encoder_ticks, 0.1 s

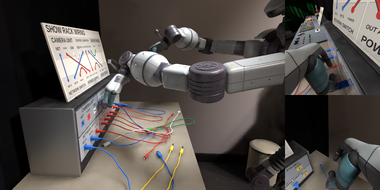R joints 121 61 -81 115 50 -97 126, 777 -348 1133, 45 17 -88, 35 -94 0, 21, tips 24 29 134, 25 87 135, 9 54 93. L joints 108 15 -77 68 38 -110 138, 945 93 977, 35 -3 -94, -1 -100 2, 12, tips 25 -35 133, 26 -82 135, 9 -54 93. Torso joints 421. Base. Camera 698 960 1275, 8 -96 -26, -100 -8 -1
3424,2747,1128,3355,2612,940,3481,21,24,29,134,25,87,135,9,54,93,3278,2219,1173,2818,2478,798,3622,12,25,-35,133,26,-82,135,9,-54,93,421,0,0,2048

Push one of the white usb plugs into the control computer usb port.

3424,2746,1128,3355,2612,939,3482,22,24,29,134,25,88,135,9,54,93,3273,2222,1168,2836,2469,785,3637,13,24,-35,133,26,-82,135,9,-54,92,421,0,0,2048
